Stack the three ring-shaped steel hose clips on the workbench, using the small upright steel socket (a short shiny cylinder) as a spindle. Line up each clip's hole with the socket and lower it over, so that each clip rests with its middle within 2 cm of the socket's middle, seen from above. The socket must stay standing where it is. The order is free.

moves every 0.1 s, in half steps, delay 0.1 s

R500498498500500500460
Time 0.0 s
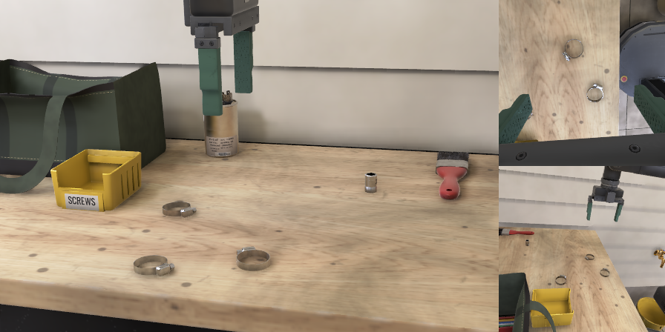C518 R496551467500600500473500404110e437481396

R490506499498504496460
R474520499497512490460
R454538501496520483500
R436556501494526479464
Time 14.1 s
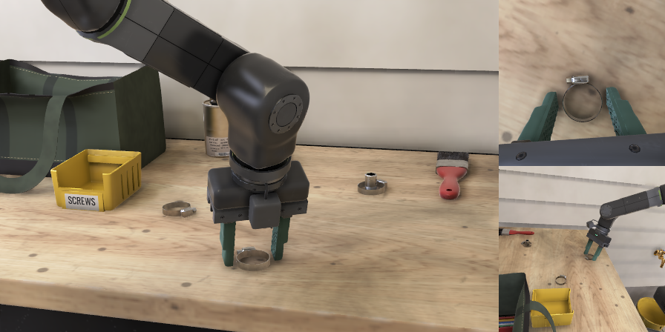C518 R501601470492593535597500524042e450487404

hold
hold
R498500498500500500493
R498500498500500500504
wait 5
R500478498
R502456502500502500500
R516438522502512500500
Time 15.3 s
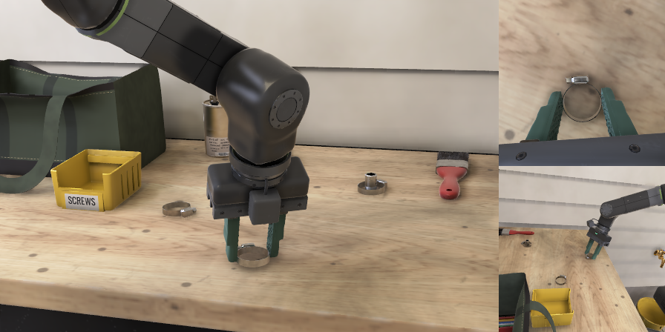C518 R501600470492593534597500524041e450486404

R533436548502524500500
R550452572504532500500
R561474585504538500500
R565490590504542500500
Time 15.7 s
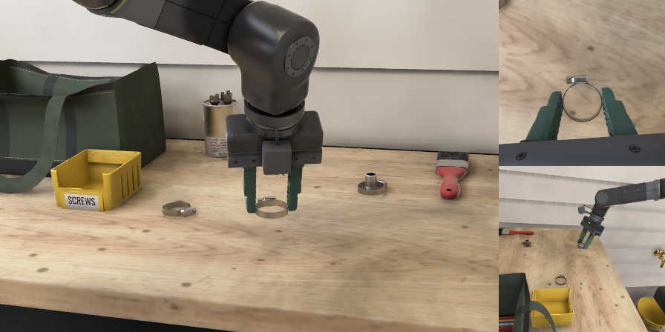C518 R510587482498593537600500505041e449487405

R564494592504546498500
R566496592504548496500
R566498592504550496500
R567500590506550497500
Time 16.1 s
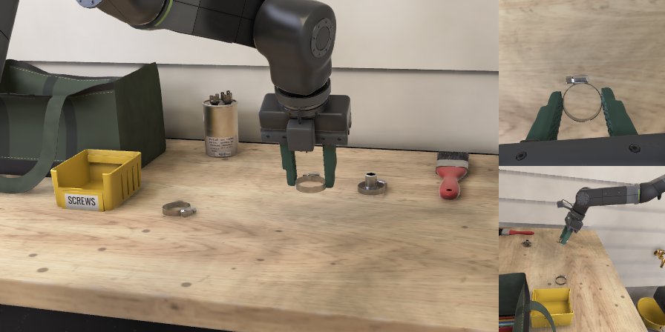C518 R522586499509592537597500476041e455495418

R567500590506550497500
R567498590504548496500
R565500590504544498500
R562504581504540496500
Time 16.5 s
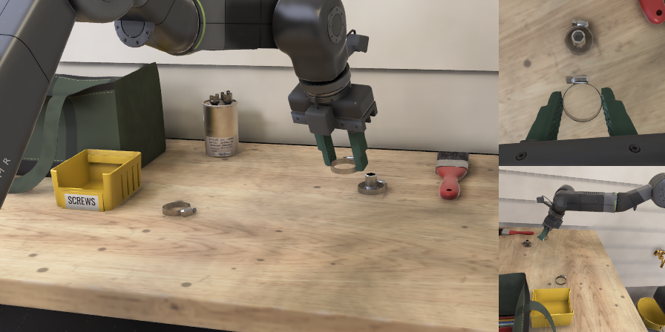C518 R538586521525591533580500440041e462510433

R553510570502536496500
R537516550502526498500
R521518528502516498500
R509510509502508498500
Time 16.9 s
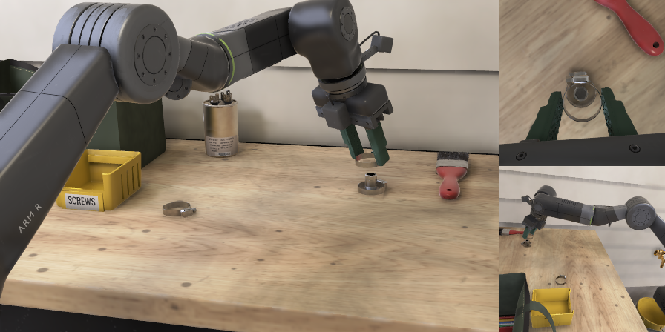C518 R548590535533590527564500423041e468532448

hold
hold
hold
hold
R498512500
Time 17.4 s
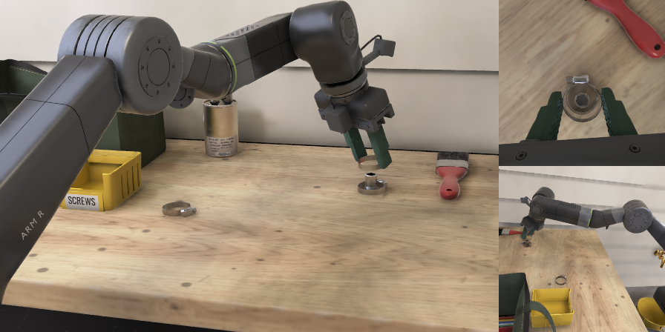C518 R549590536534590527562500422041e469535449

R498526500
R498532500
R498528498
R498520498
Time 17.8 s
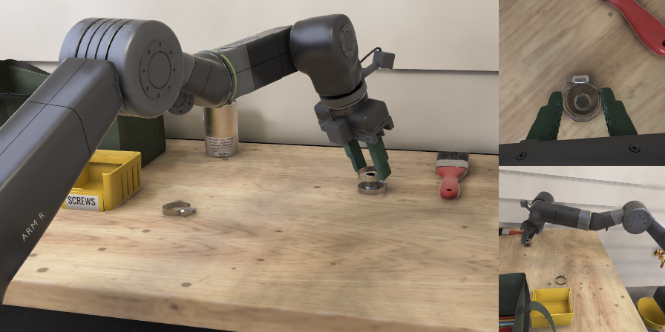C518 R549596536534590527562500422041e469536450

R498512498500500500520
hold
R498500498
hold
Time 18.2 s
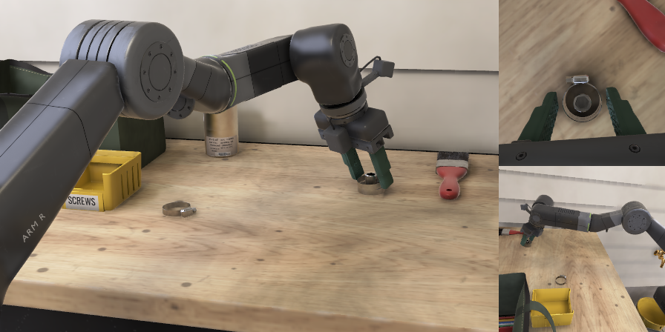C518 R549598536534590527562500422060e469537450

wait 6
R496478498500500500505
R490460497500498500500
R463450490496484504500
R430456482489468511500
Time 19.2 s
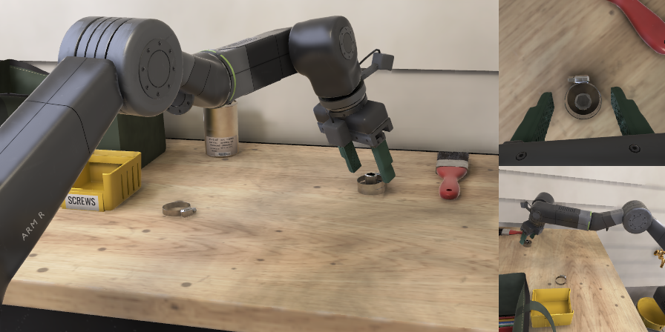C518 R548594536534590527563500422066e468535449

R404468477484454514500
R390486474480446516500
R386496472476438516500
R387498470472434513500
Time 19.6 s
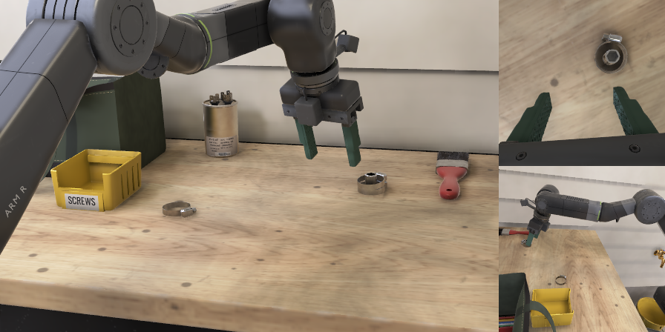C518 R533588532520594526580499440066e462523445

R389502468469430511500
R389500466465428506500
R391500466466426502500
R393498466466428498500
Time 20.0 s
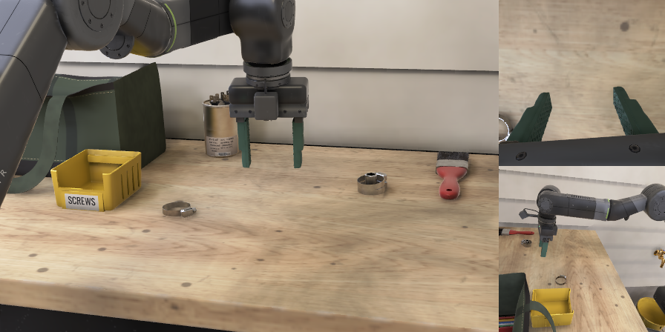C518 R509588526503599511599499486066e454517444

R397502467468432495500
R401506469471436491500
R412516472475442489500
R428526476477448489500
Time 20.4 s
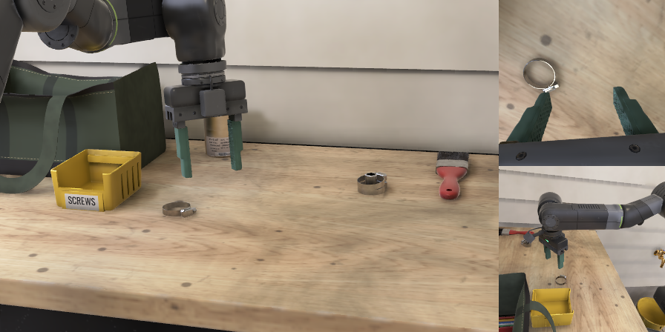C518 R484589519507599487591499542066e441512445

R457530485485462490500
R483530492491476493500
R496518496496488498500
hold
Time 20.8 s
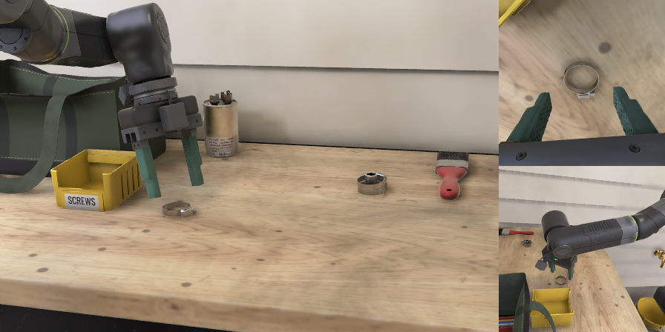C518 R474594516519596479575500566066e433511445

hold
hold
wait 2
R502500496
hold
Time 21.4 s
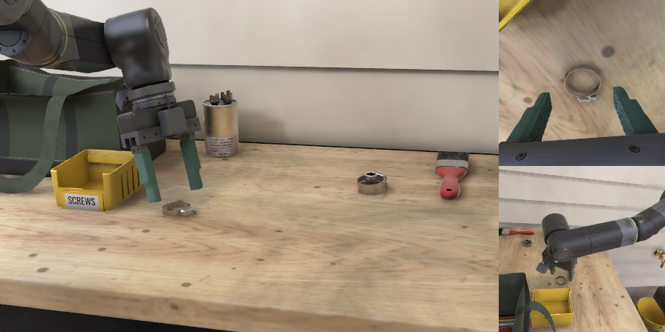C518 R474596516520596479573500568066e432511445

R502500498
hold
hold
hold
R500510498
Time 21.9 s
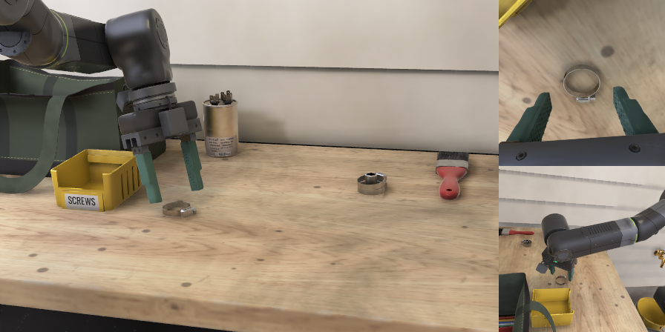C518 R474596516520596479573500568066e433511446

R500522498500498500500
R500526498
R500518498
R500510498
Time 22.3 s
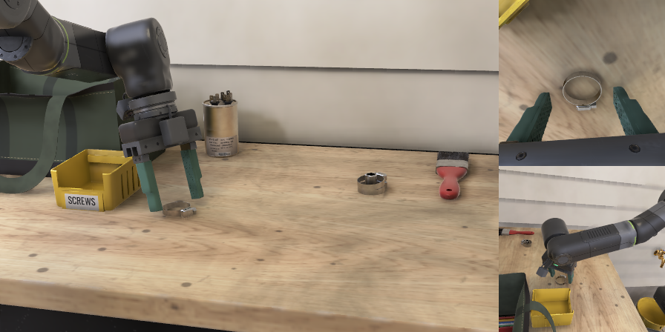C518 R474600516520596479573500569066e433512446

hold
hold
R500498498500500500470
hold
hold
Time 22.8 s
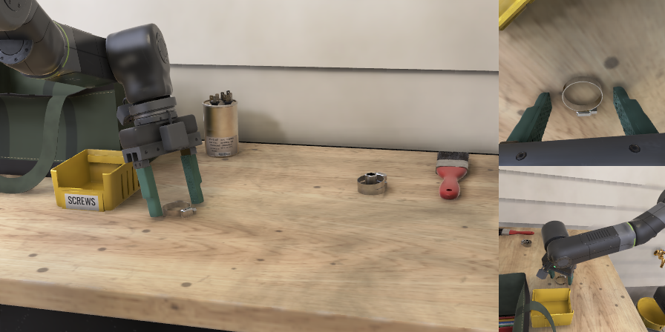C518 R474601516520596479573500569066e433513447

hold
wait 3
R502498498500500500493
R502498498500500500504
hold
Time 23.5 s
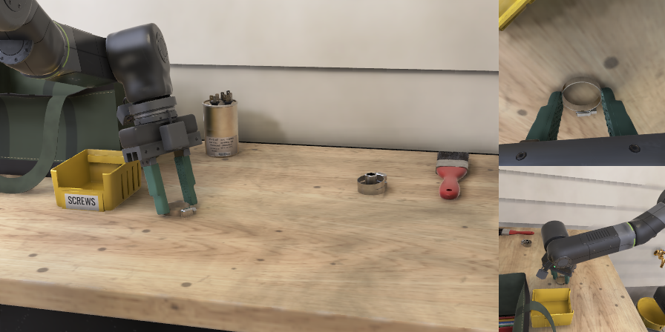C518 R474601516520596479573500569041e433513447

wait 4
R500480496
R504460498500496500500
R526440503500484498500
R553436510498470498500
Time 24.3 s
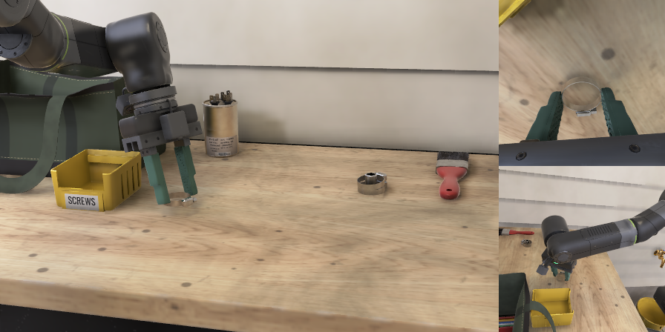C518 R475596516521596479571500571041e433512446

R579450515496460496500
R598472521497452494500
R606488524497446494500
R608494526499440494500
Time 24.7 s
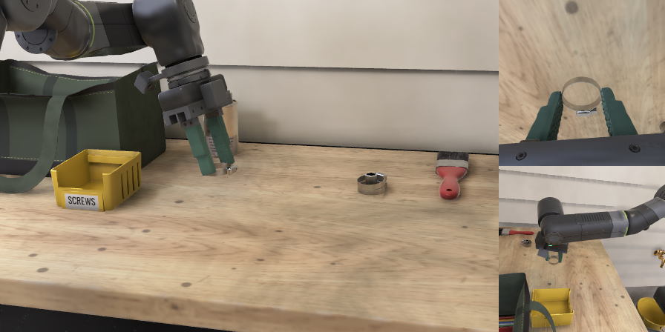C518 R493587520529594485546500589041e438513446

R608498526499438492500
R608498526501436492500
R608498528501434492500
R606496528503436492500
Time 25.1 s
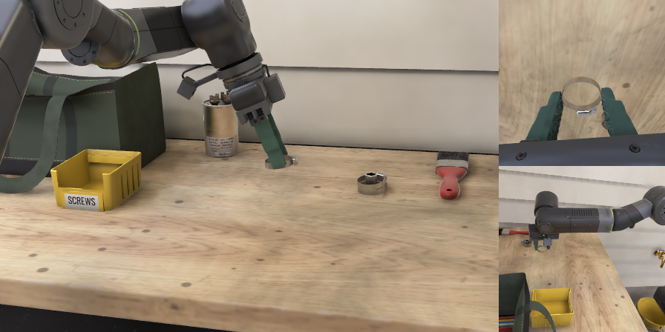C518 R516587526538593499501500600041e447518447

R606500528503438492500
R604500527503442492500
R594506526503448494500
R578510523505454494500
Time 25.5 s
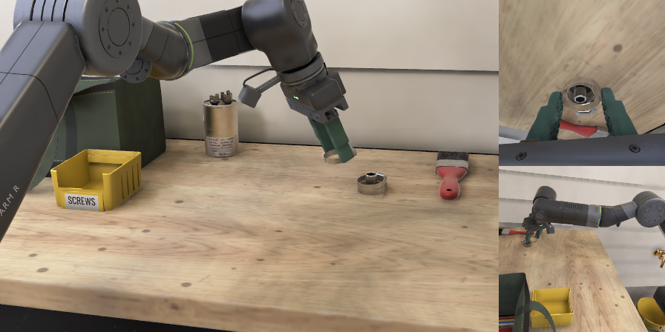C518 R538587532539591517459500591041e459525448

R555516514504466496500
R529518507502478498500
R512512503500488498500
hold
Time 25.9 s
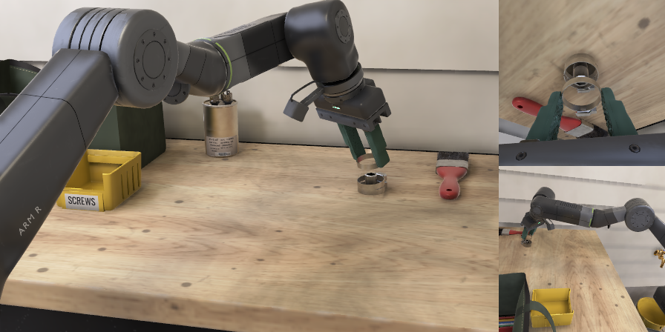C518 R548590535536590527440500580041e467533449

hold
hold
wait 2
R494498497
hold
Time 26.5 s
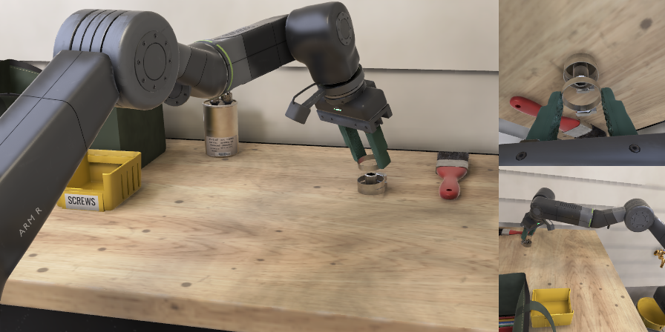C518 R548590536536589527439500579041e468534449

hold
hold
R500508498
R498518498
R498522498
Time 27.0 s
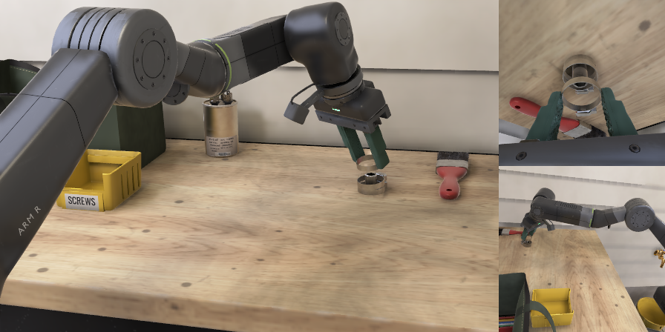C518 R548591536536589527439500579041e467533449

R498518498
R498512498
R498508498502500500520
hold
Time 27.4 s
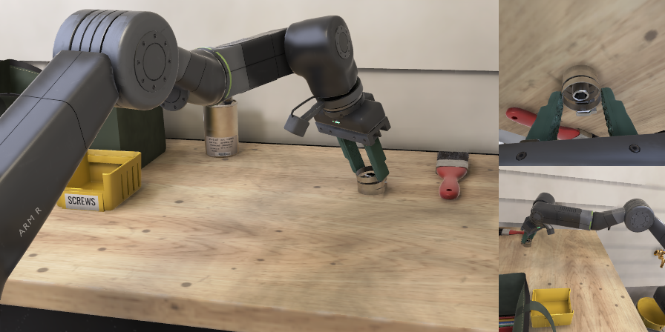C518 R548595536536589527439500579041e468534449

hold
hold
hold
hold
